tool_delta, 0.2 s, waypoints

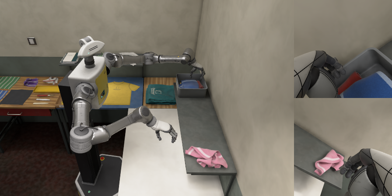R 116 989 913, 17 98 -3, 97 -18 -15, 59, tips 12 13 134, 25 88 136, 6 89 135, -11 89 131. L 426 1031 1652, -8 100 0, -100 -8 1, 70, tips 12 -8 134, 25 -94 136, 6 -94 135, -11 -94 132. Base. Camera 1485, 0 61 80, 100 0 0

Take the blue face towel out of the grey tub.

R500500500501500500501t499500500i500500500m500500500r500500500 L488551444501500500501t500500500i500499500m500501500r500500500 B500500500
